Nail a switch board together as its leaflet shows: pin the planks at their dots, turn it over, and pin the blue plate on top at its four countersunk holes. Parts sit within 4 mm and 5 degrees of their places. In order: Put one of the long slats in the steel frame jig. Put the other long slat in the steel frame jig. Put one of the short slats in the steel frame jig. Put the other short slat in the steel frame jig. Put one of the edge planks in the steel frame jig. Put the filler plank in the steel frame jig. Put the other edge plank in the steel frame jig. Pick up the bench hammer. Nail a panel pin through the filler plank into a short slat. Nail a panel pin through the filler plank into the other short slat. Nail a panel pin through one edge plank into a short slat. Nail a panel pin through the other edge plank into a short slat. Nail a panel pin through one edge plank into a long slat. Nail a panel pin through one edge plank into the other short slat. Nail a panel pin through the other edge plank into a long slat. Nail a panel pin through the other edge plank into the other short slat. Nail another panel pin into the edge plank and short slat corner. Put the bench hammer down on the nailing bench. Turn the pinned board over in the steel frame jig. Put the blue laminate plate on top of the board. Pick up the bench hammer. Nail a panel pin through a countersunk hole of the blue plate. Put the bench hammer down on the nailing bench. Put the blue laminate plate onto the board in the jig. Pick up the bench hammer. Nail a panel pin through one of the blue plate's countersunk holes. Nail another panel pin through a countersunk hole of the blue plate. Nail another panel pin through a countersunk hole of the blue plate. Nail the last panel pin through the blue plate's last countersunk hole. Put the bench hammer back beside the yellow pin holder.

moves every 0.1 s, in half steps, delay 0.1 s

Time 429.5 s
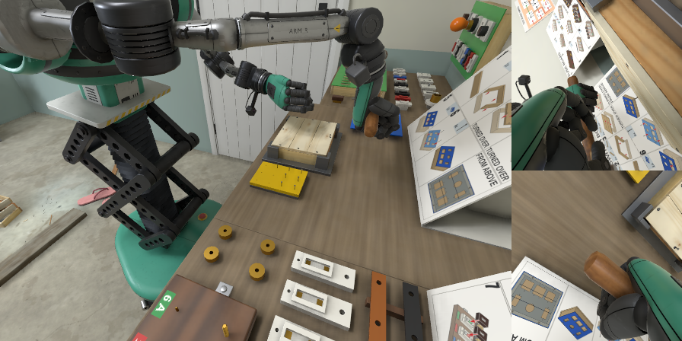C539 R567564355587545477462588529000t517565597i521541563m506540563r490537561l479534559e455517346 L536568405599512494506499600005t517468606i518438608m507457574r490460566l478461560e460569510

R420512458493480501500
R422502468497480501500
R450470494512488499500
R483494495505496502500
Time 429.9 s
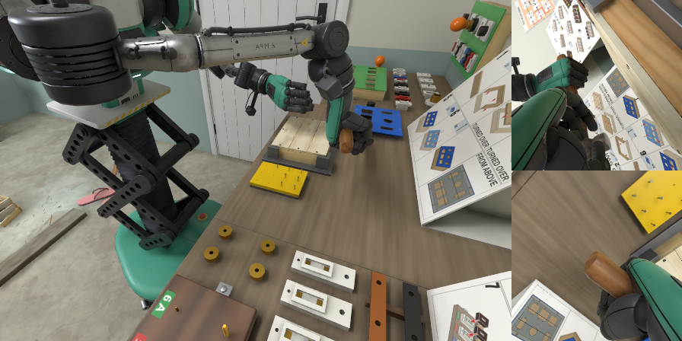C539 R553567348589544485459590517000t517565597i521541563m506540563r490537561l479534559e444519326 L535569404599512494506499600005t517468606i518438608m507457574r490460566l478461560e461569510

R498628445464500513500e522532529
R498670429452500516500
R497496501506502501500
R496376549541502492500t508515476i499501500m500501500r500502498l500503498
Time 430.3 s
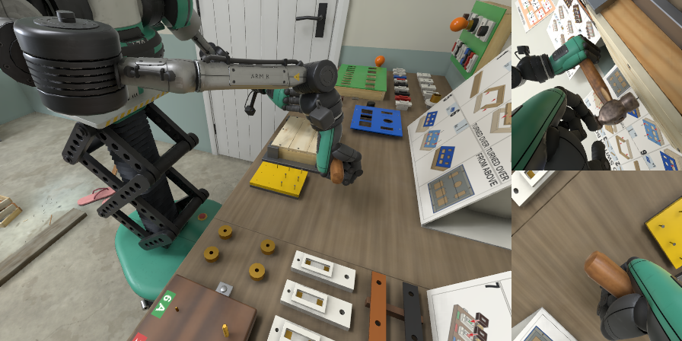C539 R551583341587545480454589501000t517565597i521541563m506539563r490536560l479533558e445523328 L535569405599512494506499600005t517468606i518438608m507457574r490460566l478461560e460569510

R499504493496500500500r500503497
R494620449465500511500t508515476i499502501m500501500e523536532
R498498505506500501500t508515476l500502496e502494496
R503378549537500490500t509515476r500502495l500501494
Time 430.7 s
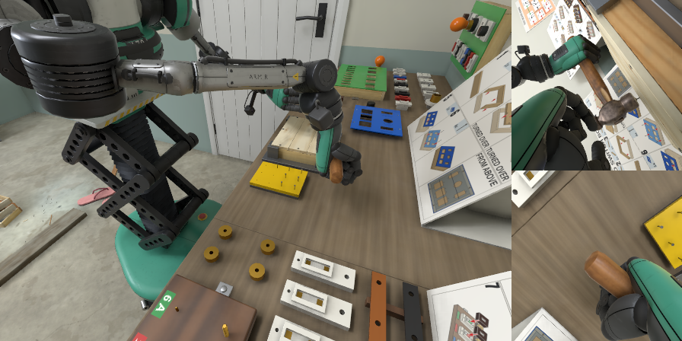C539 R550583341586546480454589502000t518565597i520542563m505541564r490536561l479534560e445524328 L535568405599512494506499600005t517468606i518438608m507457574r490460566l479461560e460569510

R498508495493500501500i500499501m502498499r500502494l500500493
R491620450463500510500
R497496507506500501500i501498500m501499500r499502497l500502496
R503378549539500491500i502498500m500499500r499503496l501503497e487458470
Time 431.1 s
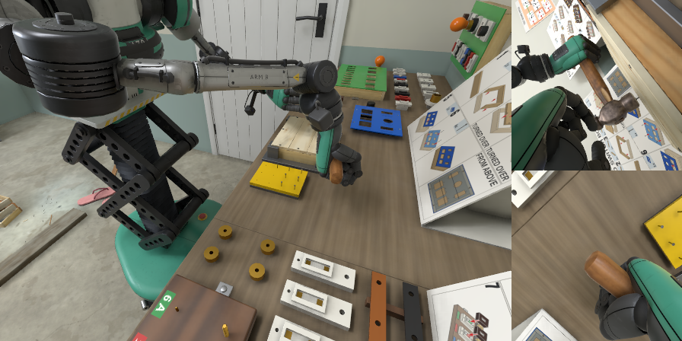C539 R550584341587546479454589502000t519565597i520543563m506540564r491536561l479533559e445524328 L535568405599512494506499600005t517468606i518438608m507457574r490460566l479461560e460569510

R501510494493498501500i502498500m499499500e509496508
R492622448462498512500t507515475i501497500r499502494l501502494e523536532
R495496507506500501500l501501494e500500496
R500378550537500490500i499497500r499501493l501501493
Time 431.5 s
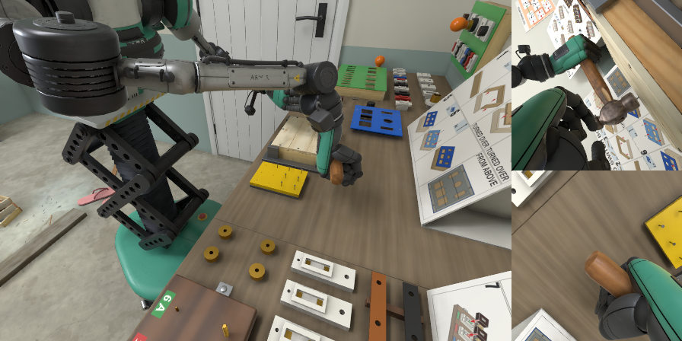C539 R550584341586546480453588502000t519565598i522542563m505540564r490536561l480534559e445524328 L535568405599512494506499600005t517468606i518438608m507457574r490460566l478461560e460569510

R500500496494498499500i499501500m501501500r500502497l499502497
R494630445460498511500i498502500r501503497l499501496
R498514499501500503500m502501500
R503374554542500490500i499501500e484456471
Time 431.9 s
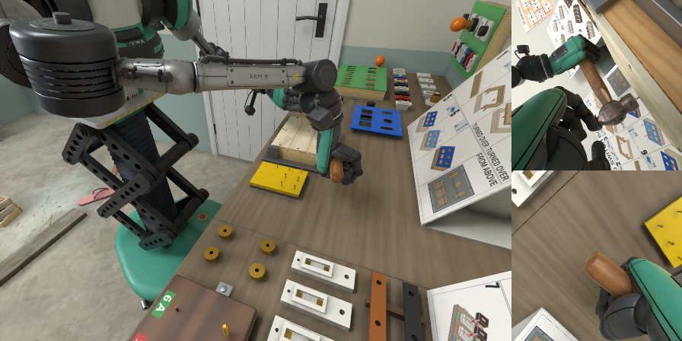C539 R550584341587546480454589502000t518565597i520542563m505540564r490536561l479534559e445524328 L535568405599512494506499600005t517468606i518438608m507457574r490460566l478461560e461569510

R499480506503500499500r500502495l500501494e504486500
R493628447460498511500i501499501m501499500r499501493l501501493e526538540
R494544489491500505500e508516508
R504366556542500488500i501498500m499499500r499502496l501503497
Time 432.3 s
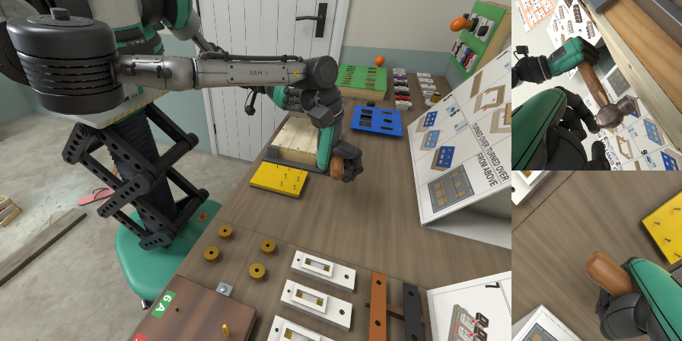C539 R550584341586546480453588503000t519565597i520543563m506541564r491536561l479533559e445524328 L535569405599512494506499600005t517468606i518438608m507457574r490460566l478461560e460569510

R499448522513500495500i501498500l501503498
R495620447460498511500t508515475i501497500m498498500r499502496l501502497
R493580471481498509500l500502496e514522517
R503378554541500492500i501497500m500498500r499502495l500501494e486458472
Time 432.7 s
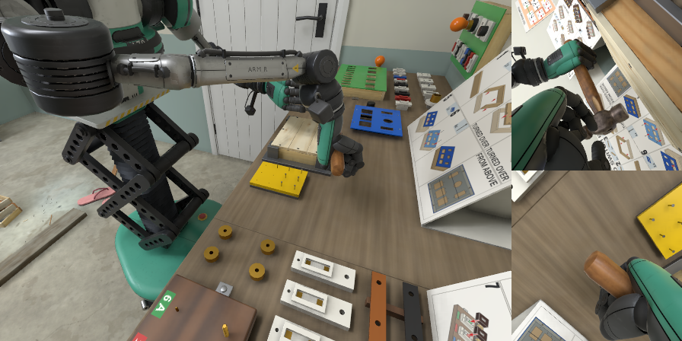C539 R550583341587545480454589503000t519565597i521542563m505540564r490537561l480534560e445524328 L535568405599512494506499600005t517468606i518438608m507457574r490460566l478461560e461569510

R500408535525500493500i500498499m502499499r499502494l499500493e492466479
R496598459468498508500t507516475i499501501m502501500r500501497l500501495e522534534
R492608457472498510500i499502500m502502500r501503496l500501495
R503406543534500491500i498502500m502503500r502503495
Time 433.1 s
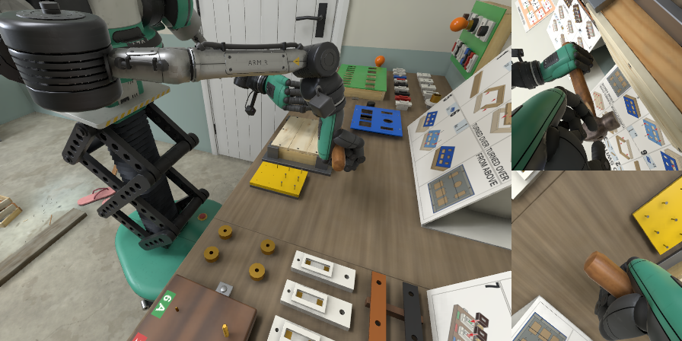C539 R550581342587546481454589505000t519564598i521541563m505539564r490536561l479534559e445522327 L535568405599512494506499600005t517468606i518438608m507457574r490460566l478461560e461569510

R499324572554502486500r502502494l501501494
R498404540527500492500i499499500r501501493l501501493
R519500512505500502500i500498500m500499500r499501493l502501493
R569508528509502500500
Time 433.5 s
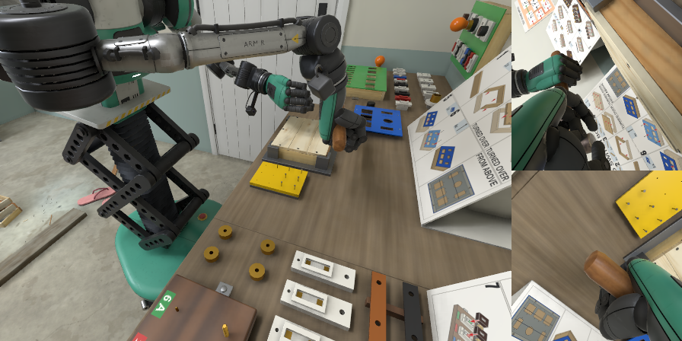C539 R551564349589544488459589520000t519565597i520543563m506542564r491537561l479534559e442518323 L535568404599512494506499600005t517468606i518438608m507457574r490460566l478461560e461569510

R597486547519504497500
R595480552519504495500
R574478545518504495500
R551480533515502496500
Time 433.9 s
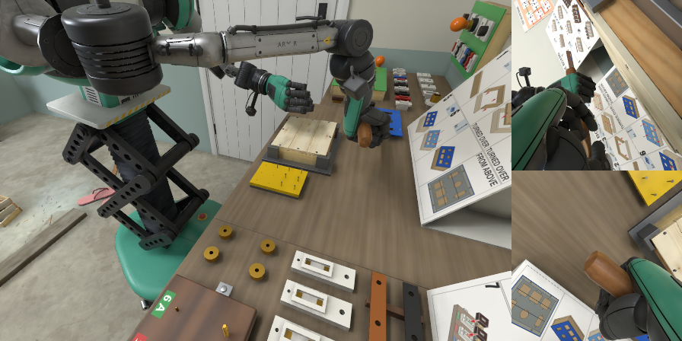C539 R567565355589544489460588525000t519565597i520543563m506541564r491537560l480534559e453520341 L536569404599512495506499600005t517468606i518438608m507457574r490460566l478461560e461569510

R537484520512502497500
R522490514
hold
hold
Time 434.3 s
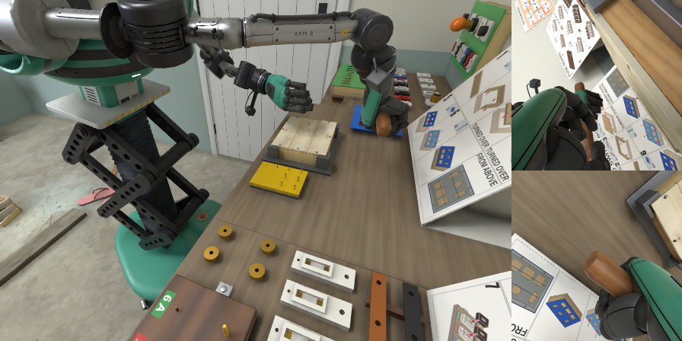C539 R575563360590543490462587530000t519565597i520542563m506541564r491537560l480534559e460517363 L535569404599512495506499600005t517468606i518438608m507457574r490460566l478461560e461569510

hold
hold
hold
hold
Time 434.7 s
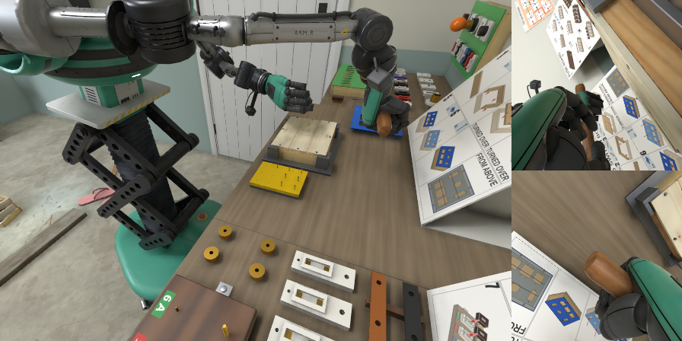C539 R576563361590542490462588530000t519565597i520542563m506541564r491537560l480534559e460517365 L535569404599512494506499600005t517468606i518438608m507457574r490460566l478461560e461569510

R490498493504500502500
R473502486503500503500
R461508479501498503500
R460508482501498503500e477504413
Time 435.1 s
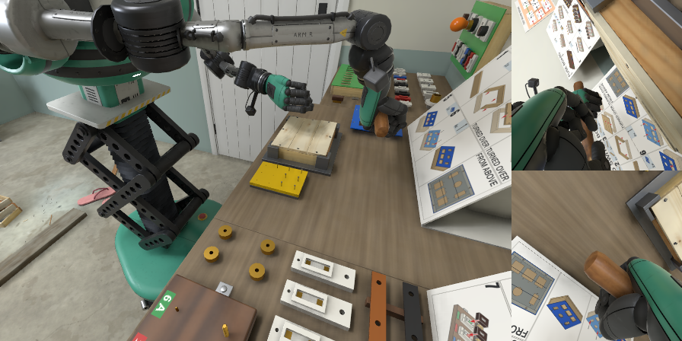C539 R573564359590543489462588528000t519565597i520542563m506541564r491537560l480534559e459518356 L535569405599512494506499600005t517468606i518438608m507457574r490460566l478461560e461569510

R457506479498498504500e476498426
R436508468496496505500
R413516455490496507500
R412516453491496505500
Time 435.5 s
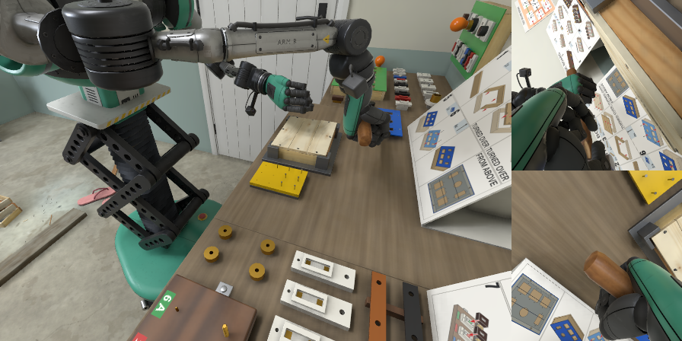C539 R562566354589544488460589522000t519565597i520542563m506541564r491537560l480534559e452519338 L536569405599512494506499600005t517468606i518438608m507457574r490460566l478461560e461569510

R430504465496496505500
R461472494510498502500
R489476506511500500500
R500596461474500508500i501499500m499499500r499502498l499502497e516524522
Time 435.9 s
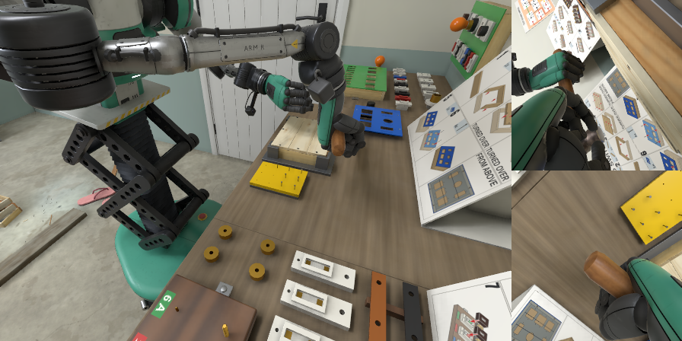C539 R551565349589544488458589517000t519565597i520542563m506541564r491537560l480534559e442518324 L535569404599512494506499600005t517468606i518438608m507457574r490460566l478461560e461569510

R499682423447500516500r499503497e530554546
R497542481493500506500i502498500m499498500l498502498e506512507
R500374550543500491500i501497500r499502496l499501496e483462469
R499462513508500497500r499502494l500501494
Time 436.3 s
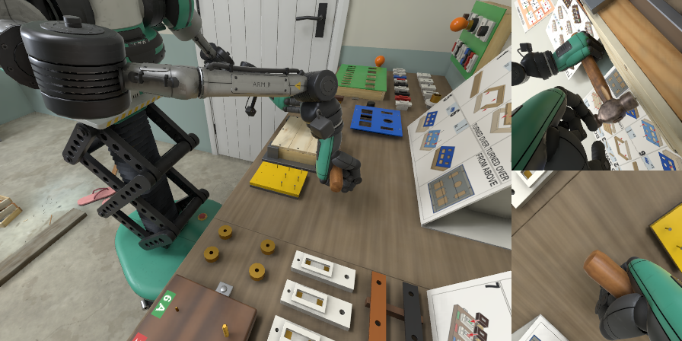C539 R551578343587546483455589508000t519565597i521542563m505540564r490538562l478535560e445523328 L536569404599513494506499600005t517468606i518438608m507457574r490460566l479461560e461569510

R494616454463498510500i500497499m501499499r500501492l501501493
R497540488493500506500
R504376550542500490500e483460469
R501466507508500497500i499502500m501501500r500503497l501503498e501482494
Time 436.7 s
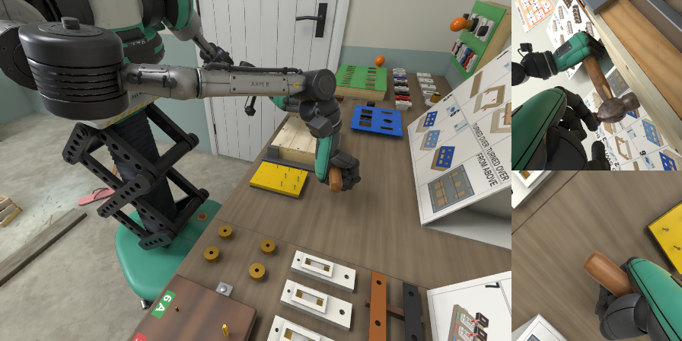C539 R551578343587546483455589508000t519564598i521541563m505539564r490536560l478534559e445524327 L536569404599512494506499600005t517468606i518438608m507457574r490460566l479461560e460569510

R493616451463498510500i498502500m501502500l501502496
R495538487493500506500i498502499r501503498l502503496
R504374552540500489500m501502500r501503496l502502494
R502466510506500496500i499499499r500502495l502501493e501486494
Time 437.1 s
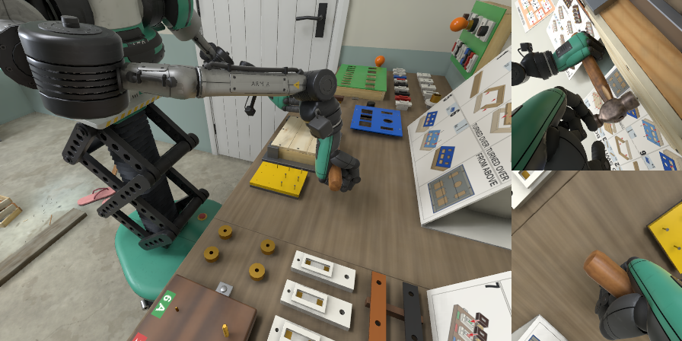C539 R551578343587546483455589508000t519565597i520543563m506541564r491538562l479535560e445523327 L535569404599512494506499600005t517468606i518438608m507457574r490460566l478461560e461569510

R494616449463498510500i501498499m501500500r499501493l500500493e524536535
R495538487493498506500i501498500m500499500r499501497l499501496e506510507
R504350561547500488500i502497500m499497500r498502495l498501497e479454467
R500350559i502497500r498502495l497501497e482454470
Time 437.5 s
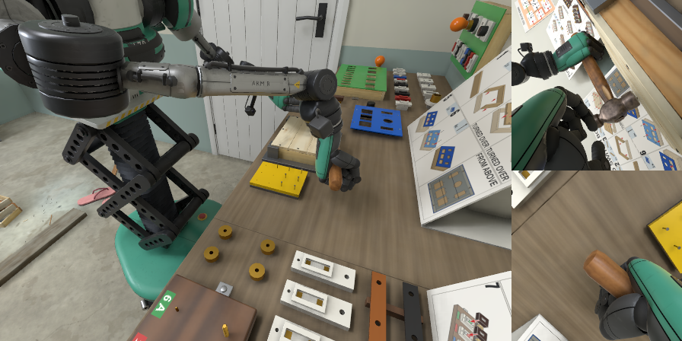C539 R551578343587546483455589508000t519565597i521542563m506541564r490537561l479534560e445523327 L536569404599512494506499600005t517468606i518438608m507457574r490460566l479461560e461569510

R503454523514498497500i502496500m499497500r498501494l498500494e504492502
R541516516505500502500i501496499r499501493l500501493
R586496538514502497500i499497499m501499499r500501493l502501493
R599480552519506495500
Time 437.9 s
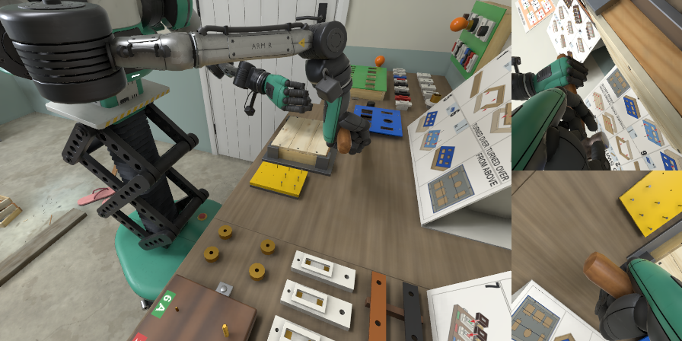C539 R556566351589545488458589519000t519564598i522541563m504539564r489536560l478533559e445518327 L535568404599512494506499600005t517468606i518438608m507457574r490460566l478461560e461569510

R587478551519504495500
R561480540517504496500
R543484526514502497500
R529490515510502498500
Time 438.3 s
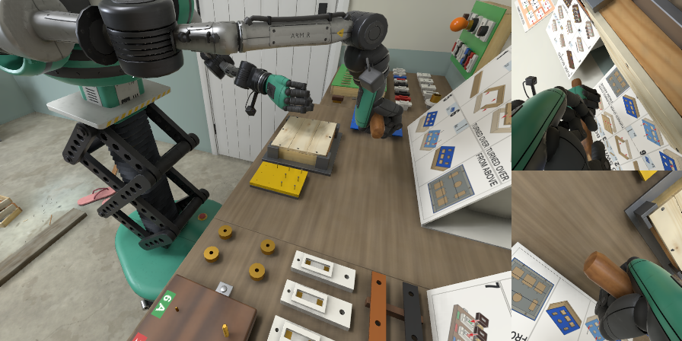C539 R572564359589544489460587528000t519564598i521541563m505539564r490536560l479533559e457518350 L535569405599512495506499600005t517468606i518438608m507457574r490460566l478461560e461569510

R513494510
hold
hold
hold
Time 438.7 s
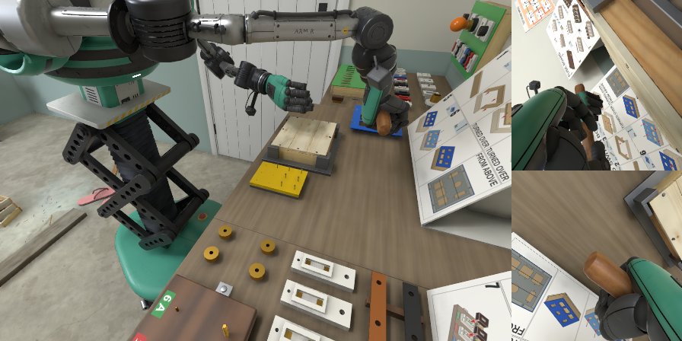C539 R575563361590543489461587529000t519564598i521541563m505539564r490536560l479533559e460516365 L535569405599512494506499600005t517468606i518438608m507457574r490460566l478461560e461569510

hold
R497496501506500501500
L495500496t500499500
R485498500504502502500 L484502482i500502499m500500499r500499499l500500499
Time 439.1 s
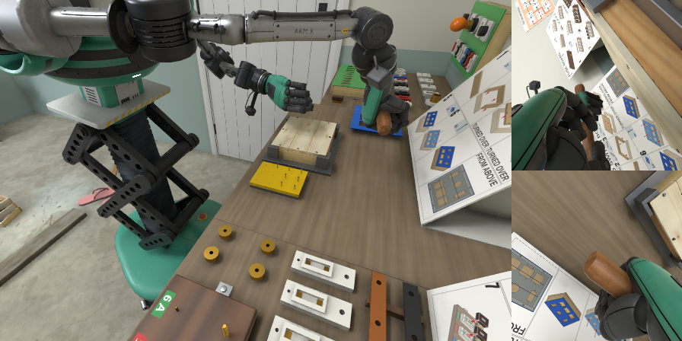C539 R575563361590543490462588529000t519564598i521541563m505539564r490536560l479533559e460516365 L535569404599512494506499600005t517468606i518438608m507457574r490460566l479461560e461569510

R473500501 L473504466t500498500i500502500m499500500r499500500l501500500
R452504499500504504500 L459508445m500500499r500500499l500500499
R440502502498506504500 L445510426i500501500m500500498r500500498l500500498
R430502504496506505500e470490415 L438512418t500501500m500500501r500500501l500500501
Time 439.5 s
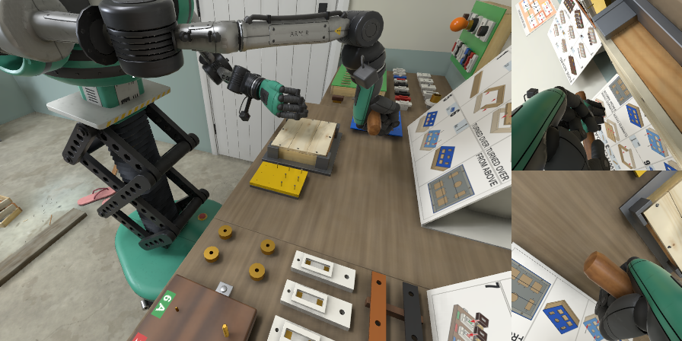C539 R570564361589544486461588528000t519564598i521541563m505539564r490536560l479533559e457518351 L529570396599512495506499600003t517466606i518440608m506457574r490460565l479461559e459573504

R426502505495506507500 L436512417499500502500t500500499i500502499m500500499r500499500l501500500
R426500505495508507500 L436514417t500501500i500501500m500500501r500500502l500500501
R427504503495508507500 L436516417t500499500i500501500m500500499r500500499l500500499
R431502503496508505500 L444532428i500499501m500500501r500500501l500500501
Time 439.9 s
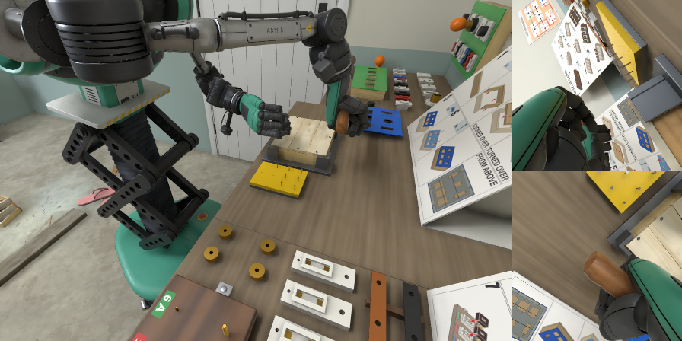C539 R555565362587545478460589522000t519564598i521541563m505539564r490536560l479533559e451516336 L517573380599513495505499600002t517466606i518441607m506457573r490460566l479461559e454581488

R436502502498508505500 L454552441
R445500502498506505500 L470568463
R454500502498506505500 L485570485e481506494
R463498504 L498560499e491504505
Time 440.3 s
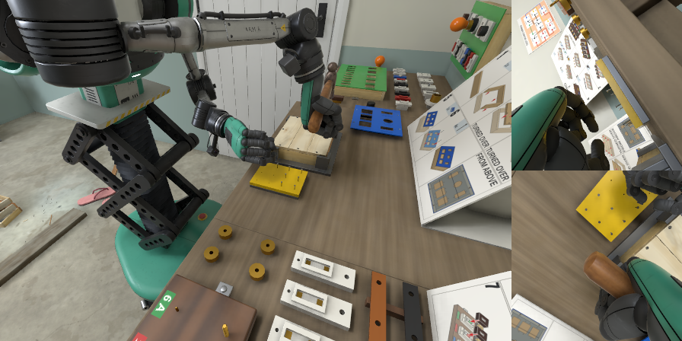C539 R543566362584546471458589518000t519564598i521541563m505539564r490536560l479533559e447514329 L509584369599513495505499600002t517466606i518440608m506457574r490460566l479461560e446585477

R473498501501504503500 L501544503e496502505
R484496502 L499524502
hold
hold
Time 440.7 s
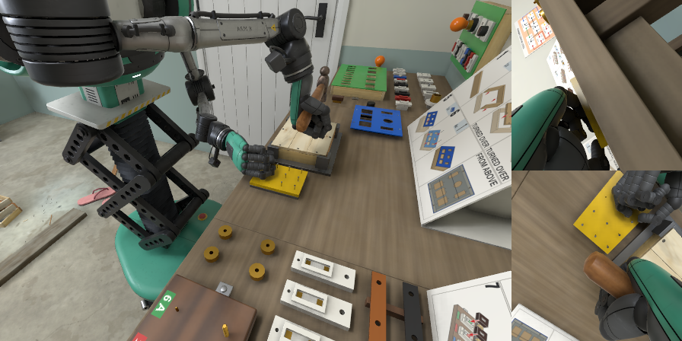C539 R538566362583546468457589516000t519564598i521541563m505539564r490536560l479533559e445514327 L509592369599513494506499600002t517466606i518440608m506457574r490460566l479461560e445585478

hold
L505498498
R498498499507500499500 L509500495
L511500496
L507500499
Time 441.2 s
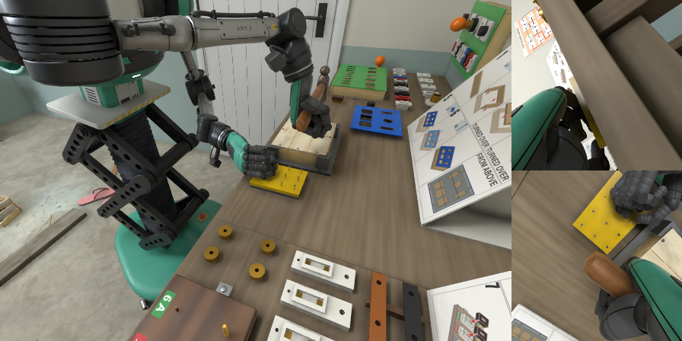C539 R538566362583546468457589516000t519564598i521541563m505539564r490536560l479533559e445514327 L510592369599513494506499600002t517466606i518440608m506457574r490460566l479461560e445585477

L504500500
hold
hold
hold
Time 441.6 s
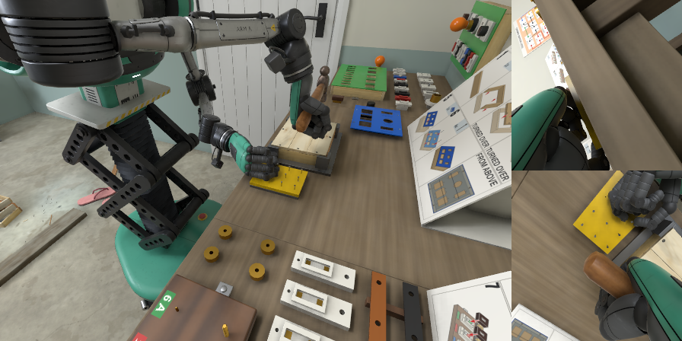C539 R538566362583546468457589517000t519564598i521541563m505539564r490536560l479533559e445514327 L511592368599513494506499600002t517466606i518440608m506457574r490460566l479461560e446585477

Lt500496501i500505500
hold
Li500505500
Lt501498500i501505500
Li500505499
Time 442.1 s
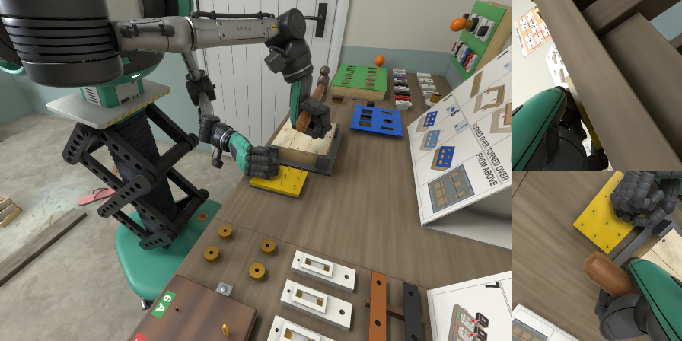C539 R538566362583546468457589517000t519564598i521541563m505539564r490536560l479533559e445514327 L511592368599513494506499600000t517462607i519445608m506457574r490460566l479461560e446585477

Lt500497499i500504499
Lt500500499i500501499
Lt500499499i500501499m500500499r500500498l500500499
Li500502499m500500498l500500498
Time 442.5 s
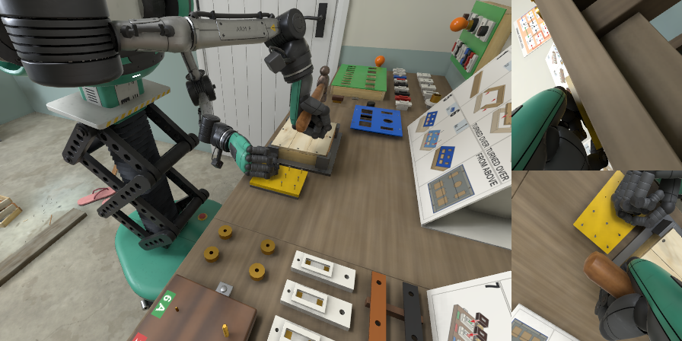C539 R538566362583546468457589517000t519564598i521541563m505539564r490536560l479533559e445514327 L511592368599513494506499600000t518461606i519448608m506457574r490460566l479461560e446585477

Lr500500497
Lm500500498l501500498
R499496502
R507498505509500500500 L499494502
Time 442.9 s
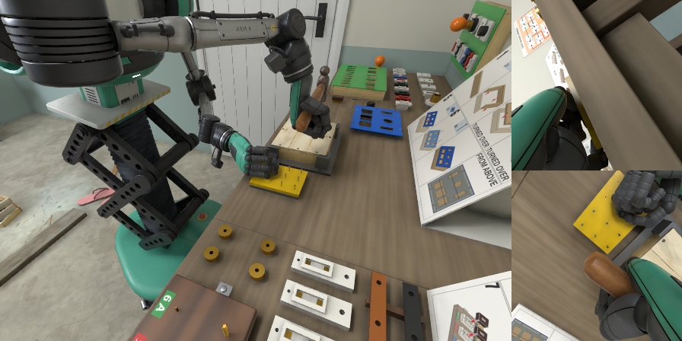C539 R538566362583546468457589517000t519564598i521541563m505539564r490536560l479533559e445514327 L511592368599513494506499600000t518461606i519449608m507457571r490460563l479461557e446585477

R516498509512500499500 L497490501l500500499
R525498513512500497500 L497482501
R533498514512500497500 L497474501
R538498517514500497500 L502448505
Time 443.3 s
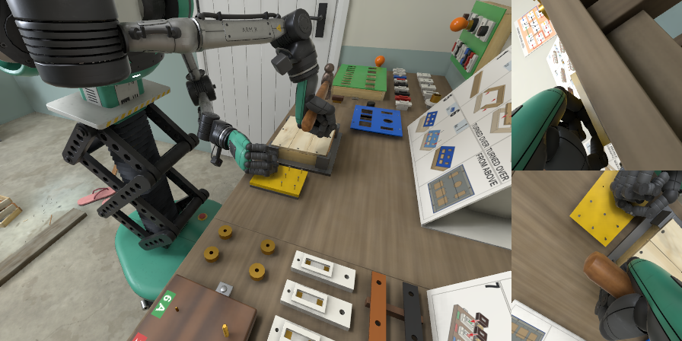C539 R542566364584546470458589519000t519564598i521541563m505539564r490536560l479533559e446515329 L511590368599513494506499600000t518461606i519449608m507457571r490460563l479461556e446585477

R544498519517500496500 L511428516t500499500
R548500521517500496500 L536438542500502500500
R548500521518500495500 L562468568499504502500
R547498523515500496500 L577488584499504502500
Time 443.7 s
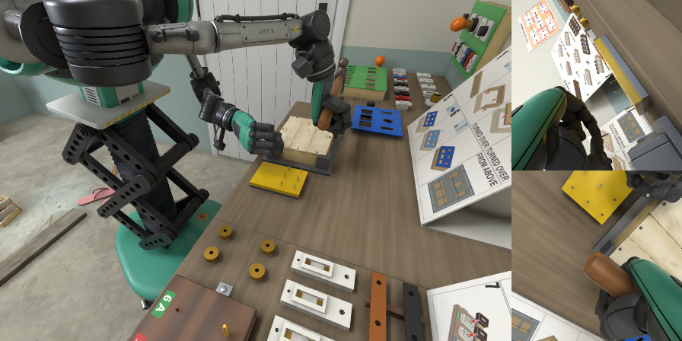C539 R552567367584546472460588526000t519564598i521541563m505539564r490536560l479533559e451517335 L515579374599513494507499600000t518460606i519449608m507457571r490460563l479461556e450584480

R547498523515500496500 L580494587500504500500
R543498521515500496500 L580496587500504500500
R540498518516500494500 L580498587500504500500
R537498516515500496500 L580496587499504502500
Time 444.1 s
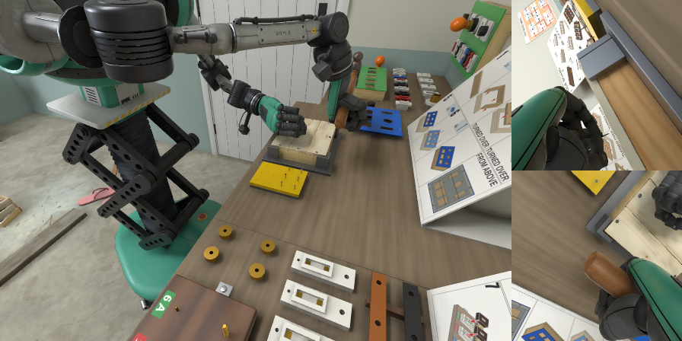C539 R561567371585546475462587532000t519564598i521541563m505539564r490536560l479533559e455519345 L532578391599514490510499600000t518460606i519449608m507457571r490460563l479461556e458577497

R533498514514500497500 L578498586
R529498513512500497500 L572500580500502500500
R524496510511500496500 L562504568500504500500
R516496507510500498500 L540514544
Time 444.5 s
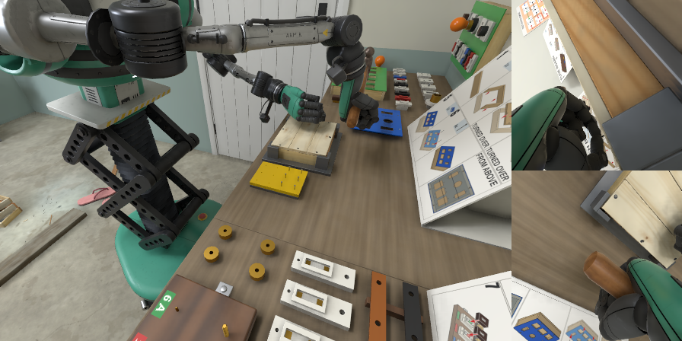C539 R568568374586546477464586536000t519564598i521541563m505539564r490536560l479533559e458520354 L547578408598515488512500599000t518460606i519449608m507457571r490460563l479461556e463567510

R510496507 L519522521
R505496504507500499500 L502520505
L499506502
hold
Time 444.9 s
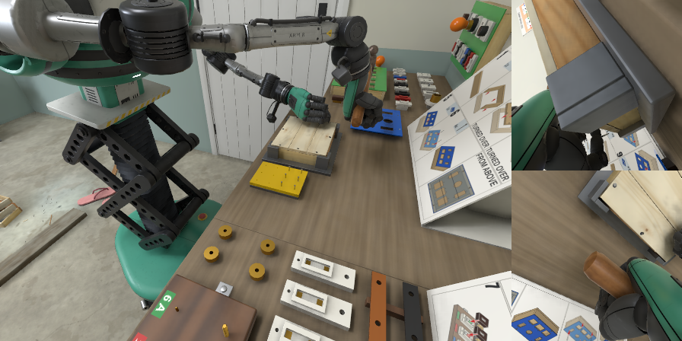C539 R570568375586545478465586538000t519564598i521541563m505539564r490536560l479533559e459520359 L551582412598515487513500599000t518460606i519449608m507457571r490460563l479461556e463565513

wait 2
L497500497506500501500t500498499m500500499r500499499
L498502495510500502500i500502499
L499502497
L498504499
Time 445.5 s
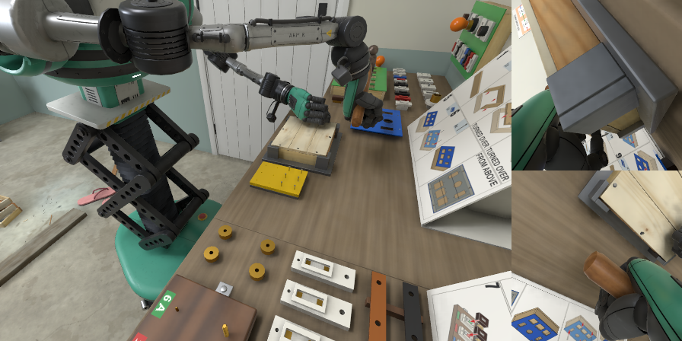C539 R570568375586545478465586538000t519564598i521541563m505539564r490536560l479533559e459520359 L551582412598516488513496599000t518460606i519449608m507457570r490459562l479461556e465564514

L497506501
L498504499
L498506499
L498508499
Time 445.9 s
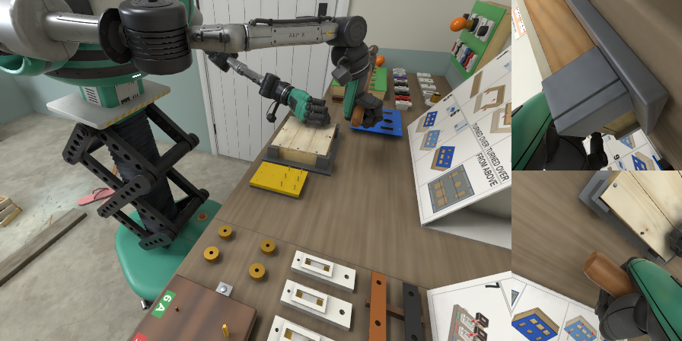C539 R570568375586545478465586538000t519564598i521541563m505539564r490536560l479533559e459520359 L551583412598516488513496599000t518460606i519449608m507457570r490459562l479461556e465564513

R500498500 L500510500
L500510500
L500510500
L497510501
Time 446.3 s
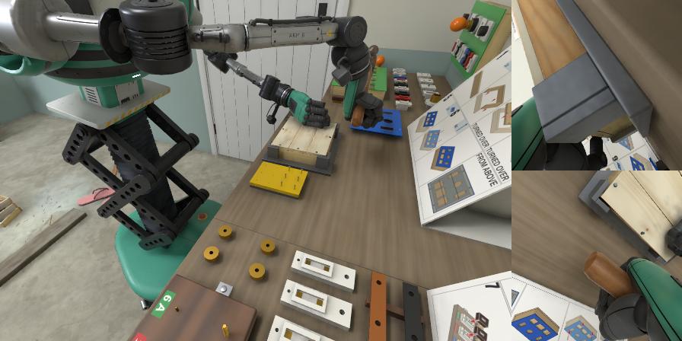C539 R570568375586545478465586538000t519564598i521541563m505539564r490536560l479533559e459520360 L551585411598517488513496599000t517461606i519449608m507457570r490459562l479461556e464565513

hold
hold
L500506500
hold
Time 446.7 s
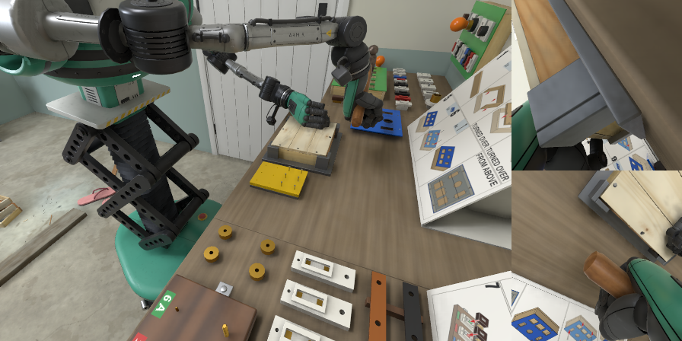C539 R570568375586545478465586538000t519564598i521541563m505539564r490536560l479533559e459520360 L551586411598517488513496599000t517461606i519449608m507457570r490459562l479461556e464565512

hold
R468478477492490503500e491482440
R439458454479478508500e478468396
R423450440472474510500e466462387 Le502502501
